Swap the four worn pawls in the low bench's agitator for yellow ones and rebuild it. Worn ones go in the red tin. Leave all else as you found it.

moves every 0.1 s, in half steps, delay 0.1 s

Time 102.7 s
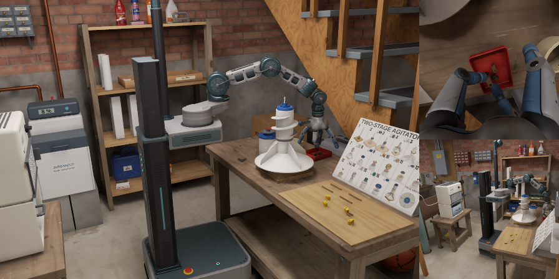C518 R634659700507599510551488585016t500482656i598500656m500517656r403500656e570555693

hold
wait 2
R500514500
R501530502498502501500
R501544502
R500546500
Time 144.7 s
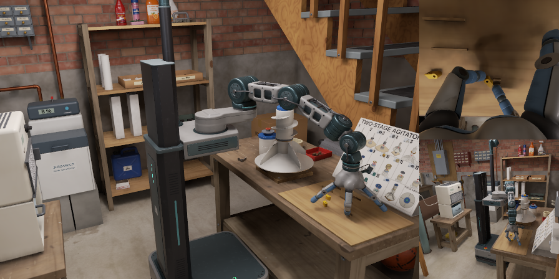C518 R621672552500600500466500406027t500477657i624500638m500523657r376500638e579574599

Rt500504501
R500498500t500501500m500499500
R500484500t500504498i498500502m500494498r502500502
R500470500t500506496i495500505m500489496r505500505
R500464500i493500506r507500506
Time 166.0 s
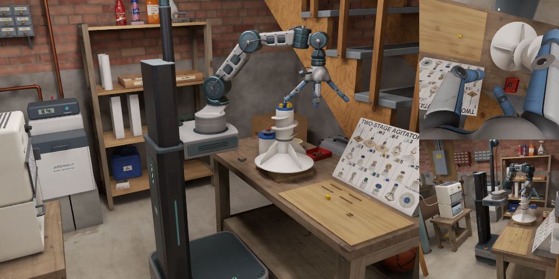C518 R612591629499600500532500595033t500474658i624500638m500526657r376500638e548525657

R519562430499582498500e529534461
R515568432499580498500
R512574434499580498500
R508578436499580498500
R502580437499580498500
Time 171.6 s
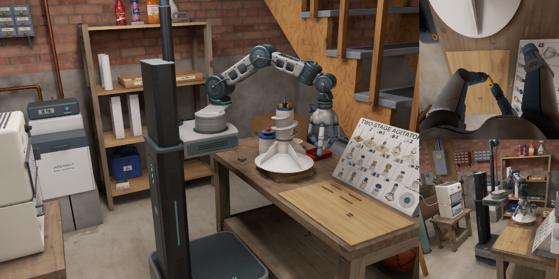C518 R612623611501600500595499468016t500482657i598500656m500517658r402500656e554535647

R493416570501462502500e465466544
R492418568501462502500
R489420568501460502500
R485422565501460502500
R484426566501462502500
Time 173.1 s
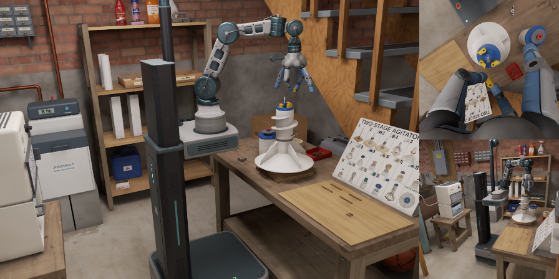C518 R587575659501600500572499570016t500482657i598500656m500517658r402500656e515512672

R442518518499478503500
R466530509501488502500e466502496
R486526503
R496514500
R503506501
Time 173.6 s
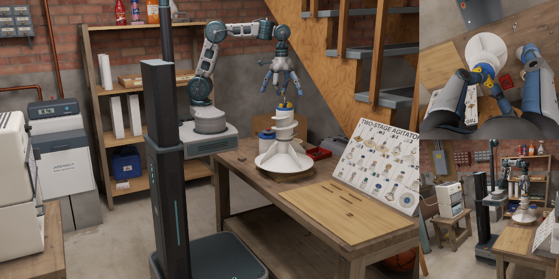C518 R578580662500600500563500578016t500482657i598500656m500517658r402500656e507511672

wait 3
R500500500
hold
hold
R498514501
R498528501
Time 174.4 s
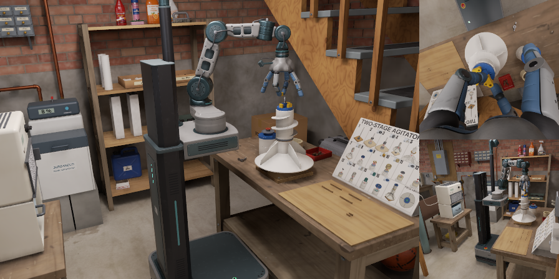C518 R578581662500600500563500577016t500482657i598500656m500517658r402500656e507511672

R498536501
R501536502
R500532500
R500524500
R500516500
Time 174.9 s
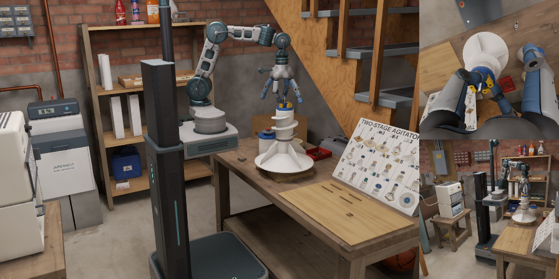C518 R578589662500600500563500577016t500482657i598500656m500517658r402500656e508512672

R500512500
R500508500
hold
hold
R499500498t500506497m500490495
Rt500502499m500497498
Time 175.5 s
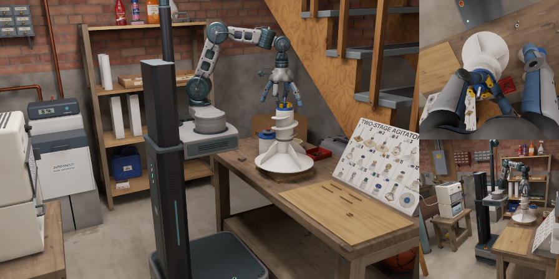C518 R578592662500600500563500577016t500482657i598500656m500517658r402500656e508512672

R499500498t500499500m500501500
R499498498t500497500m500503500
R499482498t500495500m500504500
R500462500t500490500i513500493m500509499r487500493
R500444500i519500488m500507500r481500488
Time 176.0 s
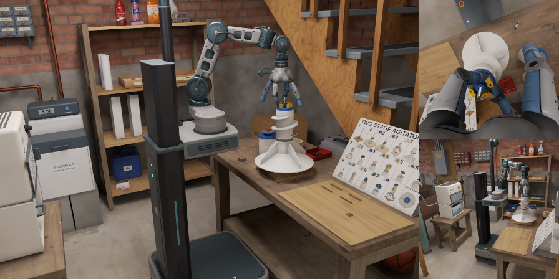C518 R578589662500600500563500577025t500478657i598500656m500522658r402500656e507511672

R500436500t500496500i519500487m500504500r481500487
R500448500i513500491r487500491
R500468500t500501500i509500493r491500493
R502484499i506500495r494500495
hold
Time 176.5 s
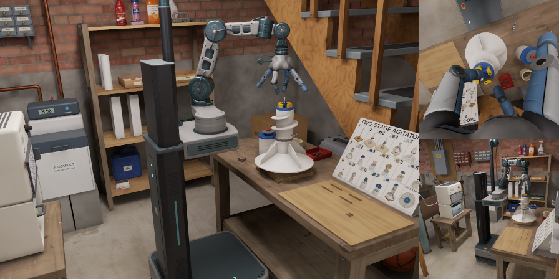C518 R578577662500600500563500577036t500472657i620500641m500527658r380500641e506510673

hold
Ri501500499r499500499
hold
Rt500491503i496500503m500510503r504500503
Rt500470506i487500510m500531506r513500510
Rt500451503i477500515m500552503r523500515
Rt500450497i475500515m500554497r525500515
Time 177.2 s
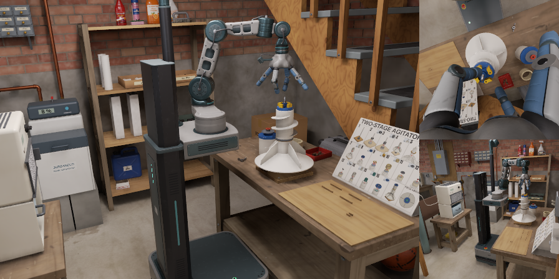C518 R578577662500600500563500577074t500452663i616500645m500545662r384500645e507510673

Rt500466495m500539494
Rt500481496i490500505r510500505
Rt500492498
hold
R500502504
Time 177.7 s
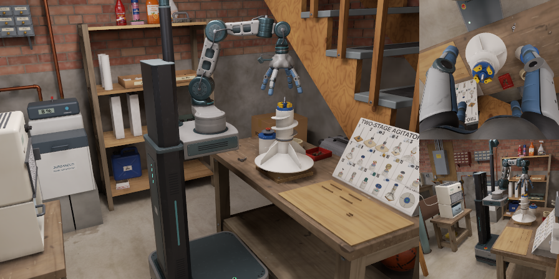C518 R578577662500600500563500577160t500407658i594500657m500593658r406500657e507510673

R505506518500502500500
R512512534500506500500
R519524556500514500500
R520536574500518500500
R516548584500520500500
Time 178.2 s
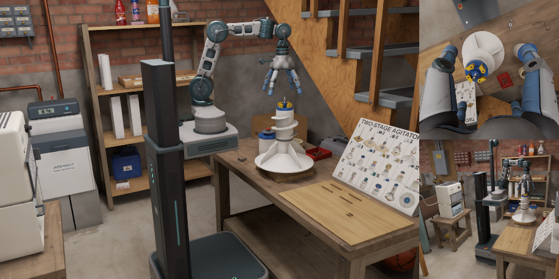C518 R580580669500600500567500574160t500406658i594500657m500593658r406500657e509511674

R512556589500522500500
R507560587502524499500e515520519
R500564584501524497500t500506500i494500500m500494500r506500500
R491568580501524497500t500512500i488500500m500488500r512500500
R488572577502522499500t500511500i488500500r512500500
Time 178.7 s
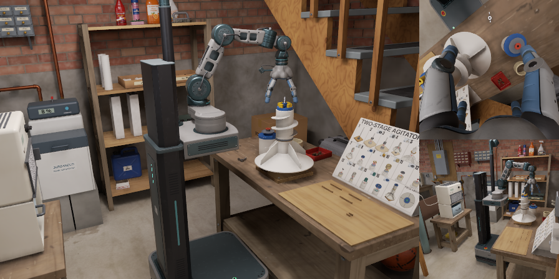C518 R582596694500600499583500556160t500410658i590500658m500590658r410500658e514516682

R484574575502522499500t500511500i489500500m500490500r511500500
R479576571502522499500t500511500i489500500m500490500r511500500
R474578569502522499500t500511500i489500500m500489500r511500500
R472578565500520500500t500511500i489500500m500490500r511500500
R473574558500518500500t500511500i489500500m500490500r511500500
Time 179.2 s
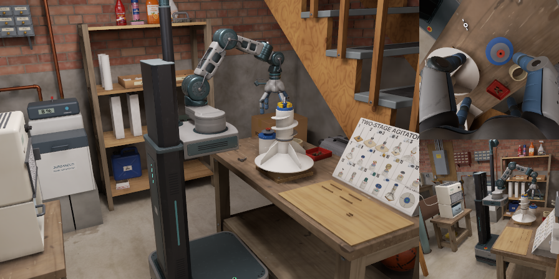C518 R577617714500600499593501537125t500429658i572500658m500573658r428500658e517522690

R476568547502516499500t500511500i489500500m500490500r511500500e503530526
R482556530502512499500t500510500i489500500m500490500r511500500e502526517
R492542514t500504500i496500500m500490500r504500500e506520511
R497528504t500503500i496500500m500496500r504500500
R500516500i496500500m500496500r504500500
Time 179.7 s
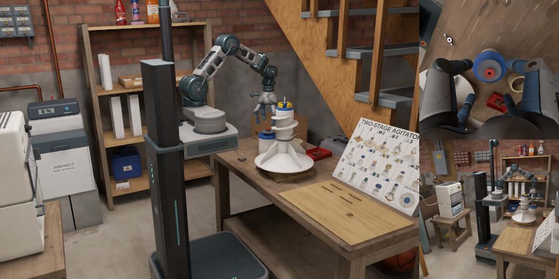C518 R573632723500600499596501527097t500443658i559500658m500558658r441500658e519528695

Rt500503499i495500499m500497499r505500499
Rt500501500i498500500r502500500
hold
Rt500499500
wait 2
R500516500
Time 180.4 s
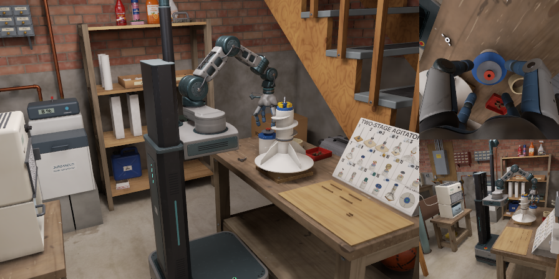C518 R572633723500600500596500528092t500444658i556500658m500555657r444500658e519528695

R500530500m500501500
R500542500
R500542500
R499534498
R500522500t500506500i494500500m500494501r506500500
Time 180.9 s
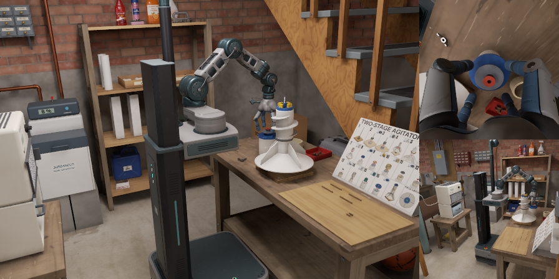C518 R572641723500600499596501528092t500444657i556500658m500555657r444500658e522532697

R500512500t500512500i488500500m500488501r512500500
R500506500t500512500i488500500m500488500r512500500
Rt500512500i487500500m500487500r513500500
Rt500505500i495500500m500495500r505500500
Rt500504499i494500498m500494498r506500498
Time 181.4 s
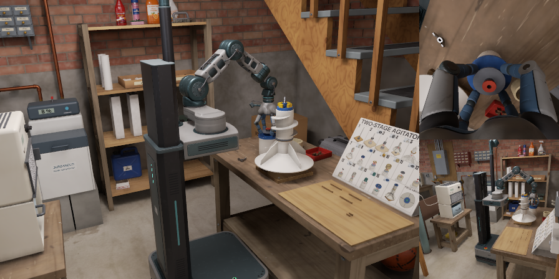C518 R572645723500600500596500528065t500458658i542500658m500542658r458500658e523533697

R500498500t500506498i490500497m500489497r510500497
R500486500t500508497i487500496m500486496r512500496
R502474499
R502470499t500507498
R500472500
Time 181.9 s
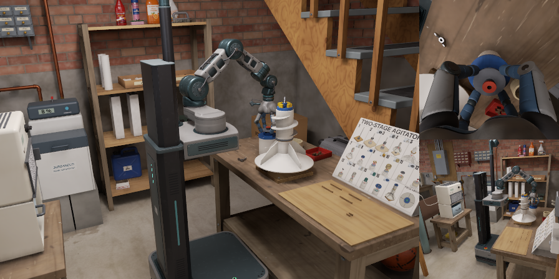C518 R573641723500600500596500528063t500459657i541500657m500541657r459500657e522531696

R500478500
R500486500
hold
hold
hold
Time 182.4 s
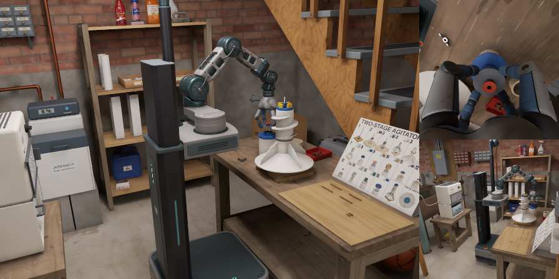C518 R572637723500600500596500528063t500459657i541500657m500541657r459500657e521530696

R501482490
R506462481
R511438466e483474473
R514422458e476472468
R514410451
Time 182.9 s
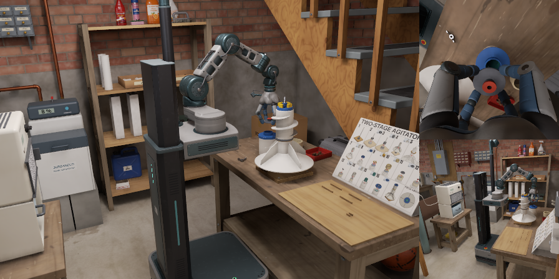C518 R575625717500600500596500528063t500459657i541500657m500541657r459500657e517524691

R514408447
R517408443
R516408441
R515410440
R516412437
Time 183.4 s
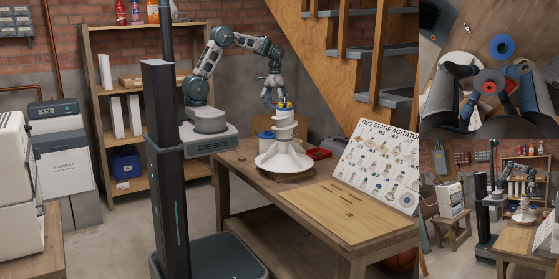C518 R578600702500600500596500528063t500459657i541500657m500541657r459500657e511515683

R515416431
R513420427
R511426421
R510432415
R508444409e505500479
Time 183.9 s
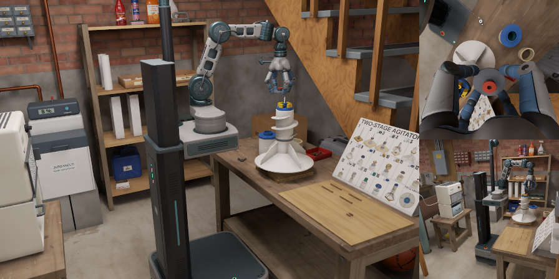C518 R582579681500600500596500528063t500460657i541500657m500541657r459500657e509511677

R505460404
R500482404
R500504411
R498524442
R498532471
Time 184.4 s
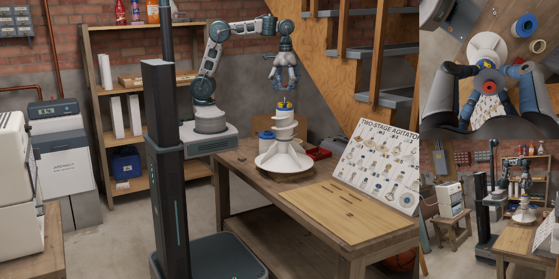C518 R582576659500600500596500528063t500460657i541500657m500541657r459500657e511511672

R500528491
R501518497
R500508500
hold
hold
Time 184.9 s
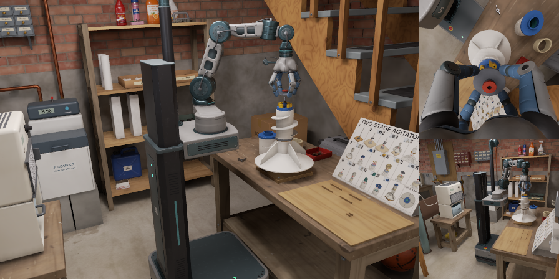C518 R582580657500600500596500528063t500460657i541500657m500541657r459500657e511511672

hold
hold
R500508500
R500516500
R500518500
R500516500
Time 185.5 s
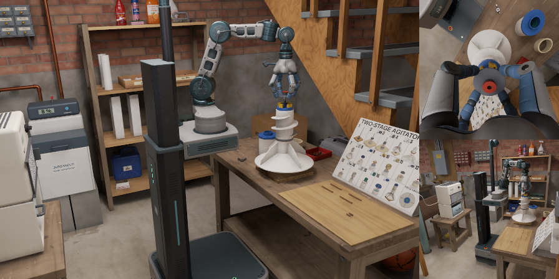C518 R582583658500600500596500528063t500460657i541500657m500541657r459500657e511511671

R500522500
R498528501
R500528500
R500524500
R500514500m501486496
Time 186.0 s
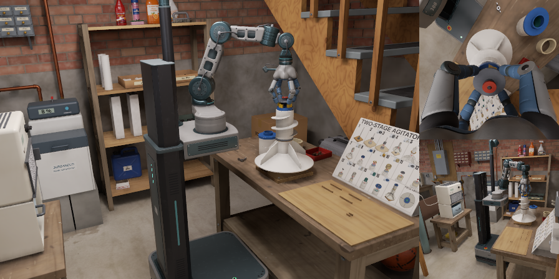C518 R582590658500600500596500528063t500460657i541500657m500541657r459500657e512512671

hold
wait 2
Rt500505499i491500498m501490497r508500498
R502498499t500502499i497500499m500497499r503500499
Rt500499500i501500500m500501500r499500500
R500496500t500497500i503500500m500503500r497500500
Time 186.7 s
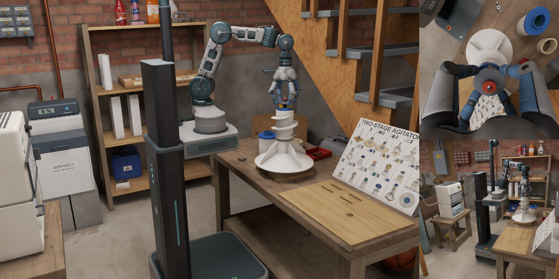C518 R582590658500600500596500528065t500459657i542500657m500543657r458500657e512512671

R498480501t500495500i505500500m500505500r495500500
R496462500t500486500i514500500m500514500r486500500
R479444507500498500500t500488500i511500500m500511500r488500500
R456436519500496500500r492500500
R430458534500492500500t500498501
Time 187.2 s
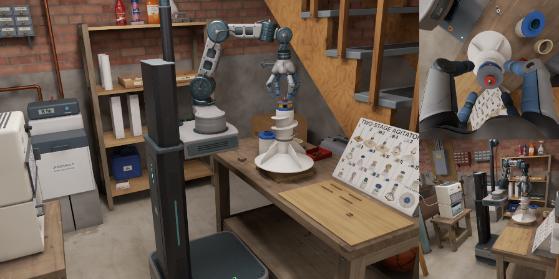C518 R577579660500600500596500529091t500445657i554500657m500555658r446500657e506510673

R414494542500488500500
R417534548501486502500e417494495
R428560548501484502500
R440578544499484503500
R448586542498486501500t500506500i494500500m500494500r506500500
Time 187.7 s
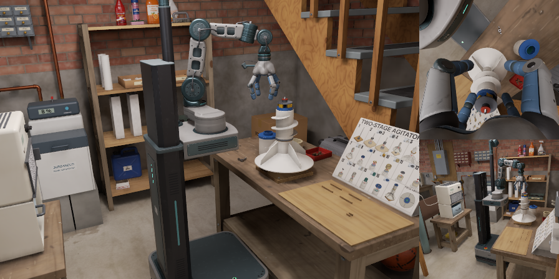C518 R557589672500600500591500541092t500445658i555500657m500555657r445500657e486508672

R455590543500486500500t500512500i488500500m500488500r512500500
R458592541502488499500t500512500i488500500m500488500r512500500
R464594538502488499500t500513500i488500500m500488500r512500500
R466596537500488500500t500513500i488500500m500488500r512500500
R467598536500488500500t500511500i488500500m500488500r512500500
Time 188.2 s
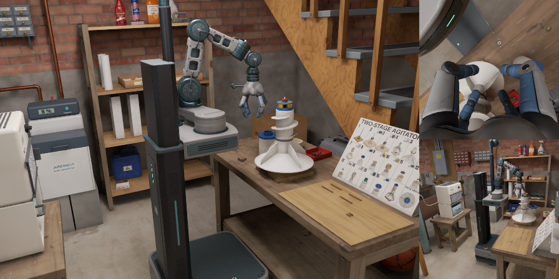C518 R546614682500600499586500552058t500463658i539500658m500540658r461500657e487509672

R470600537500488500500i495500500m500495500r505500500e538520511
R474600535502488499500i495500500m500495500r505500500
R473600533502488499500t500504498i495500498m500495498r505500498
R475600534502488499500t500500499i497500500m500497500r502500500
R477600533502488499500i499500500
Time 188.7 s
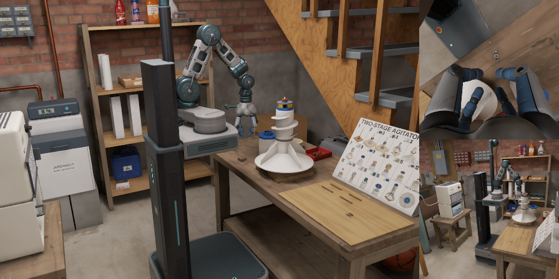C518 R538642692500600500579500561040t500471657i530500657m500530657r470500657e501516679

R480596529502490499500e551552536
R483588527502492499500e547558536
R489570517500494500500e536550528
R496550509
R501530502501498497500
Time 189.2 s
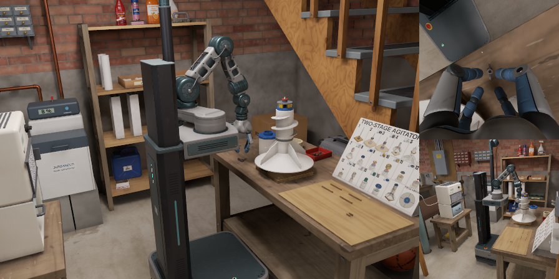C518 R534663698499600499575501566042t500469657i530500657m500530658r469500657e512530687

R501516502
hold
hold
hold
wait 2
R502514499500496500500
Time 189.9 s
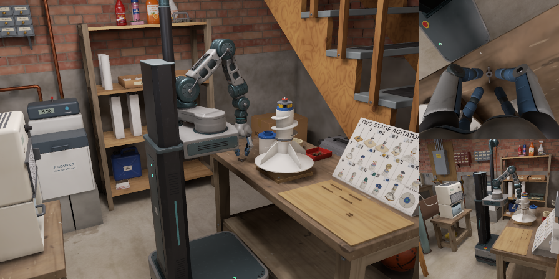C518 R534665698501600500575500567042t500469657i530500657m500530658r469500657e513531688

R502528499500494500500
R500536500501494502500
R499538498500496500500
R499530498500498500500
R500520500t500505501i495500500m500494500r506500500
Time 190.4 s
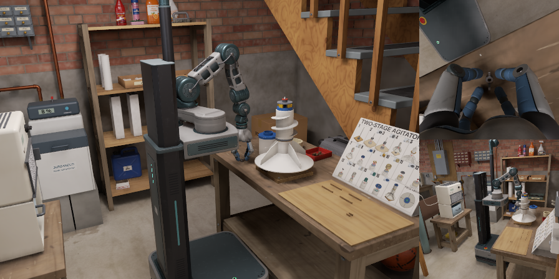C518 R534673698500600500572500570042t500469657i530500657m500530658r469500657e519538690

R500510500t500511501i489500500m500488500r512500500
Rt500511500i489500500m500488500r512500500
Rt500513500i488500500m500487500r512500500
Rt500502499i496500499m500498499r504500499
Rt500505498i494500497m500493497r506500497
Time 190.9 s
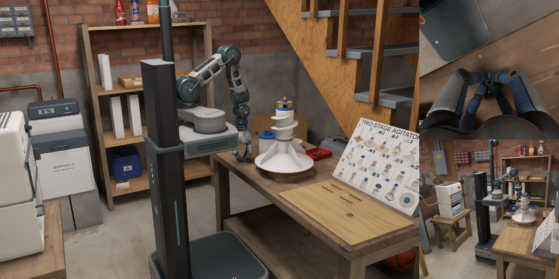C518 R534675698500600500572500570016t500483658i518500658m500517658r483500658e519539690

Rt500508495i488500493m500487492r511500493
R500488500t500512494i483500491m500482490r516500491
R500474500t500507496i490500495m500488494r510500495
R500470500t500507497m500489495r509500496
R500472500i490500495
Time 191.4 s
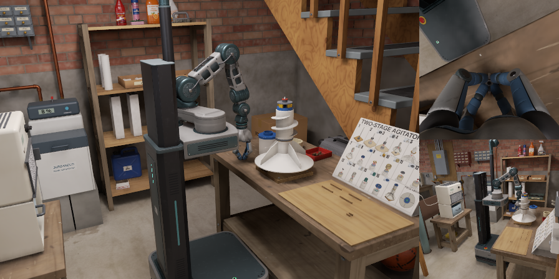C518 R534671698500600500572500570013t500484656i517500656m500516657r484500656e517536690

R502478499
R499488498
R500494500
hold
hold
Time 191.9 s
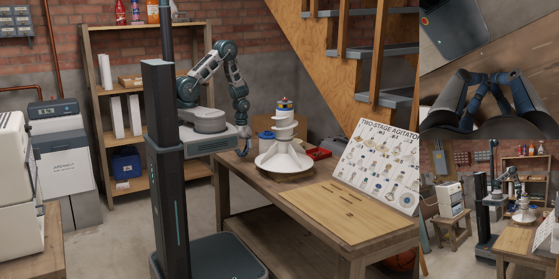C518 R534667698500600500572500570013t500484657i517500656m500516657r484500656e515533689

hold
R504482495500498500500
R511460492500496500500
R519434485500494500500e465456469
R523416480500492500500i489500494m500488493r510500495e451448461
R524404478500490500500t500509495i487500493m500486492r512500494
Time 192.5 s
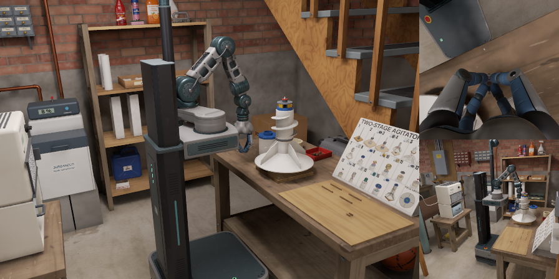C518 R537657696500600500569500572013t500484657i517500656m500516657r484500656e508524683

R528400476498488501500t500510495i486500492m500484491r513500493
R532400476498488501500i485500492m500484491r514500492
R532400476498488501500
R531400474500490500500r514500493
R533402473501490502500
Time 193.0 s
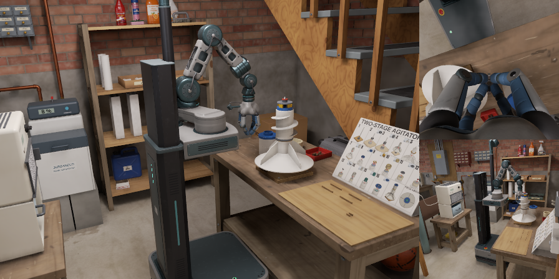C518 R545630689501600500561499579013t500484656i516500656m500516656r485500656e495512675

R535402472499488503500
R537402471498488501500
R538404470498488501500e484494491
R541406466498488501500
R542408464501488502500
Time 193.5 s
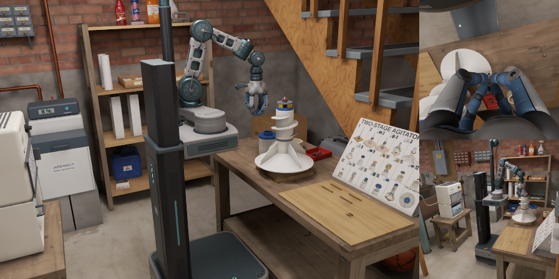C518 R554604681500600500552500585013t500484656i516500656m500516656r485500656e489509672

R546410463501488502500
R550412459498488501500
R553416455498488501500
R559426450500488500500
R566438446500488500500
